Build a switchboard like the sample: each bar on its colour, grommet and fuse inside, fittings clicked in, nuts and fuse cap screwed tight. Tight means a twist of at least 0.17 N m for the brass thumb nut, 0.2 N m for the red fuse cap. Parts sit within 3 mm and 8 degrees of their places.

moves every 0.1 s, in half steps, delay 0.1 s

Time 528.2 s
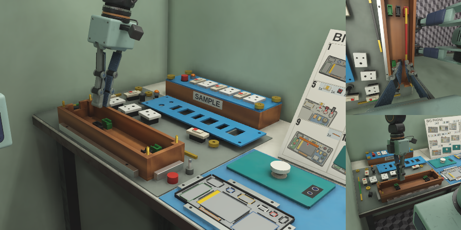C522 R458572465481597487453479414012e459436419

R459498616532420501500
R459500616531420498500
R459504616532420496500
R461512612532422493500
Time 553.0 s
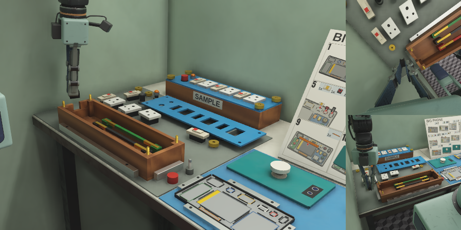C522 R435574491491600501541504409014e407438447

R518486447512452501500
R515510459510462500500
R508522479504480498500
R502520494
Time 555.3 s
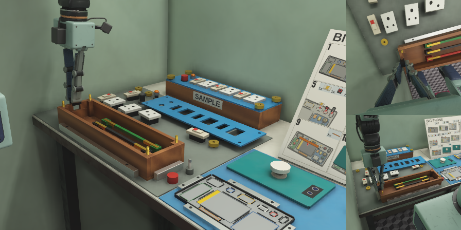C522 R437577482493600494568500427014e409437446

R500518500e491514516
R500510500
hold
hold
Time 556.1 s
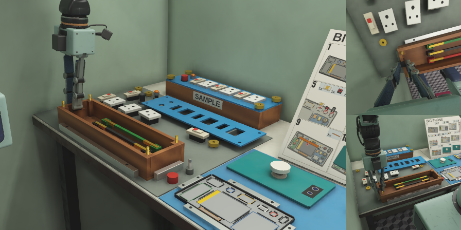C522 R437581482493600494568501427024e407440449

hold
hold
R500484500
R503468500500502500500
R517458497498518499500
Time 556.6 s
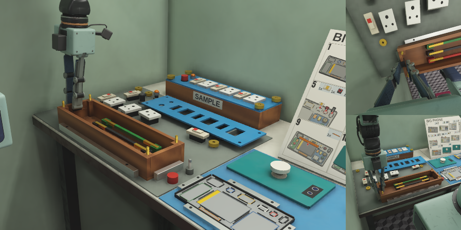C522 R437580482493600494568500427020e407439448

R534460497498538496500
R558476498496564495500
R580492498495586494500
R592500499496598492500
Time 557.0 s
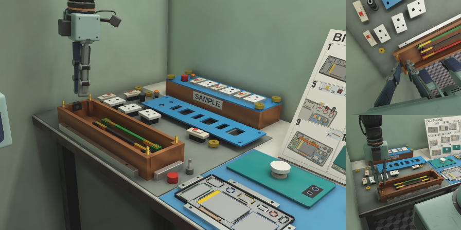C522 R445572482494600495546498411020e406437445

R593500498496602492500
R591500496496600492500
R594502496496600492500
R594502496499602492500
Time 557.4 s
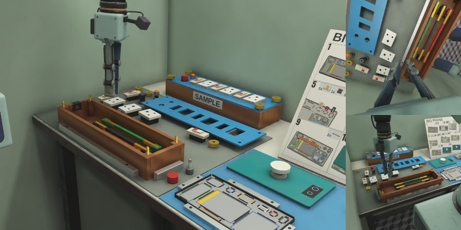C522 R464572481495600495473494404020e409444453

R592502495499602492500
R591500496499600494500
R594500496499602494500
R594502496500602493500
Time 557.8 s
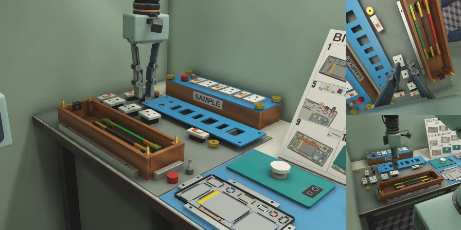C522 R485572480497600497414496450020e416455461

R591502496500602493500
R591500496502604494500
R591502496501600496500
R580508495502588497500
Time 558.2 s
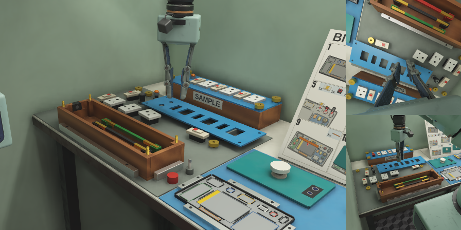C522 R505572479499600498403500525020e426467466

R564520497502572497500
R541540498502548497500
R522558501501524498500
R507548500501510498500
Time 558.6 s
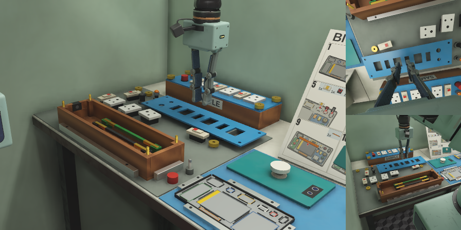C522 R519576478500600499429501571020e437477468

R503526500
R498512499
R500506500
hold
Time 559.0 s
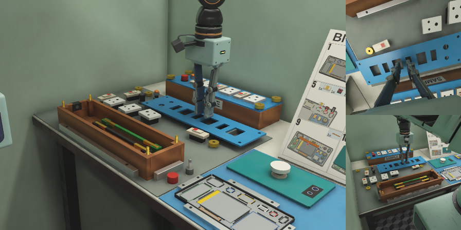C522 R520584478500600499433501574020e439481468

R500500500
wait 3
R499508502500498500500
R497514505
R498518503
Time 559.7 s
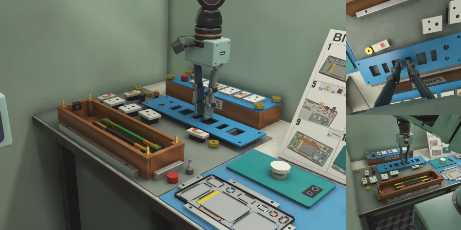C522 R520585478500600499432501573020e439481469

R499516502502500501500
R500510500
hold
hold
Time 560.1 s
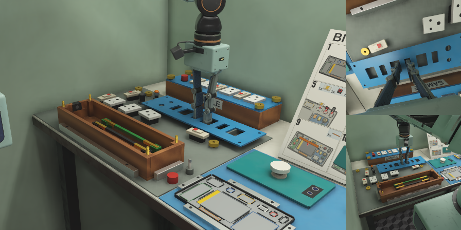C522 R519588479500600500432500573020e440483469

R500500500500500500489
hold
hold
hold
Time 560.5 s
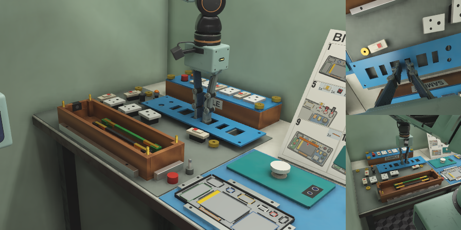C522 R519588479500600500432500573015e440483469

hold
R500500500500500500494
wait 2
R498484499
R493468495
R471448482
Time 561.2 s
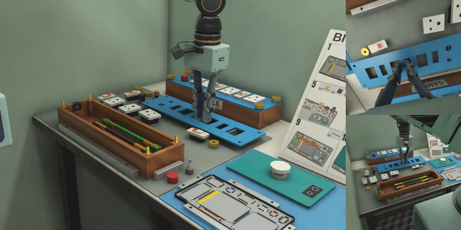C522 R519587479500600500432500573015e439482469

R444436465
R417442451
R398456439
R392472435
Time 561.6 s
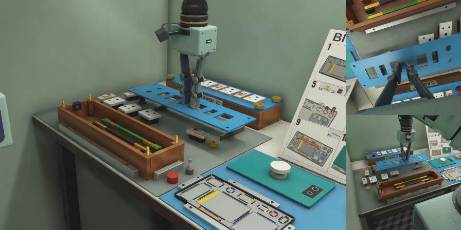C522 R508575472501600501432500573015e428470467

R389478432
R387484431499500504500
R392490435
R409500445
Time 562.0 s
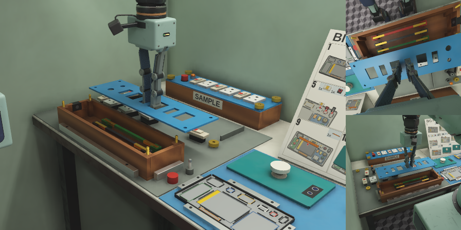C522 R485570458500600501432499573015e409455462

R430510457
R463516476
R489518492
R500514500
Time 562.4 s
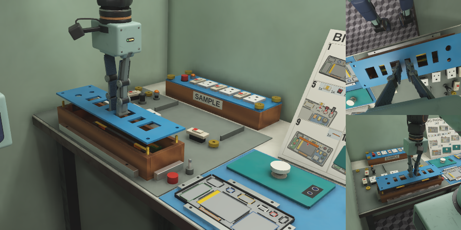C522 R470572449500600501432499573015e400449457

hold
hold
hold
R500500500
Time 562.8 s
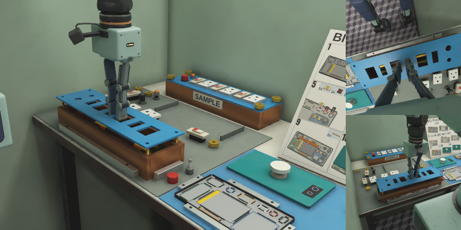C522 R470574449499600501432499573015e401451458

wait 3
R500500500502500501500
R502502501
R502504501
R500506500
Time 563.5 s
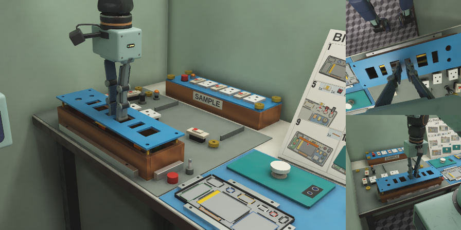C522 R470574449499600502432498573015e402450458

hold
R498500499500500497500
R498502499
R498506499498500499500
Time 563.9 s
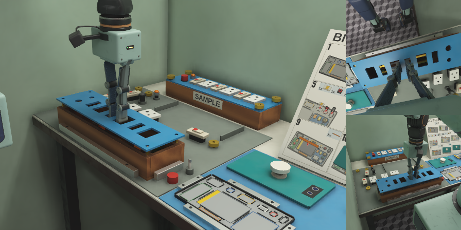C522 R470575449500600501432499573015e402451458

R500506500
R500502500
hold
hold
R500506500
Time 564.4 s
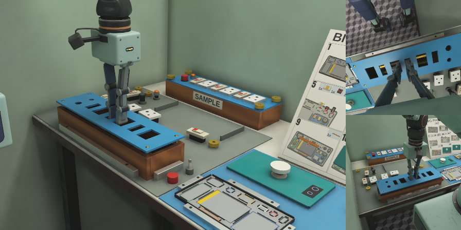C522 R470576449500600501432499573015e401452459

R500512500
R502516501
R502514501
R500508500
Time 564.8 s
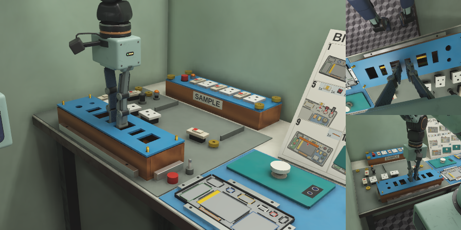C522 R470579449500600501432499573015e403453460

hold
hold
R500504500500500500510
R500504500500500500506
hold
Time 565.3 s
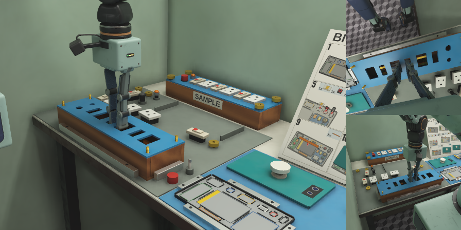C522 R470579449500600501432499573017e403454460

hold
hold
hold
R500484500500498500500
R506470499500494500500
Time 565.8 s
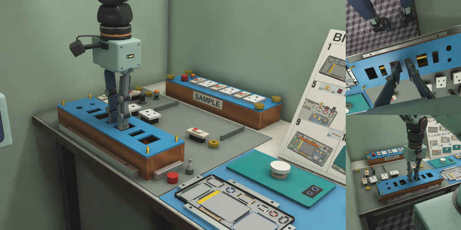C522 R470579449500600501432499573021e403454460

R527468500500476500500
R559474500500454500508
R593482500500426500500
R616490499500404500500
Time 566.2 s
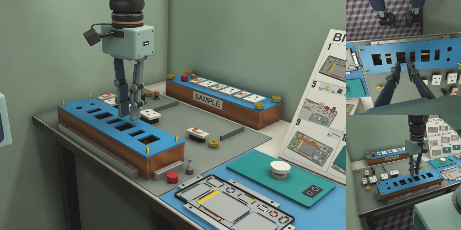C522 R479573449500600500416500554024e407450458

R627496498500394500500
R632500498501390498500
R629510499501392498500
R623522500501398498500
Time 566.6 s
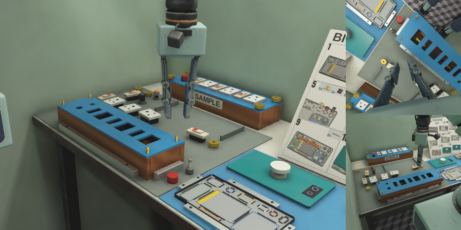C522 R506572448499600500403499477029e431452456

R590542501502422497500
R559558500502448497500
R526550501501476498500
R506532502501494498500
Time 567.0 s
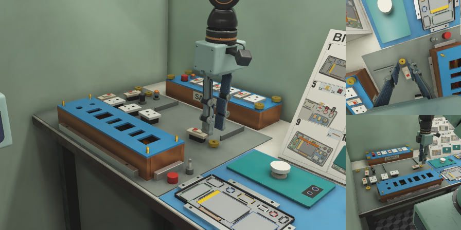C522 R524582448499600499426499432029e451461453

R499516502
R497506500500500497500
R499502502
hold
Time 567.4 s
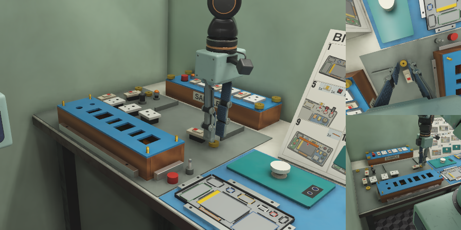C522 R524585448500600499427500432029e453463454

hold
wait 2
R500510500
R500520500
R499524502
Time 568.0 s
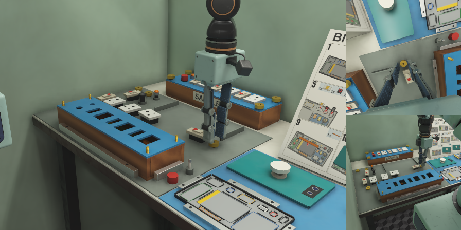C522 R524586448500600499427500432029e453464454

R499520502
R498512499
hold
hold
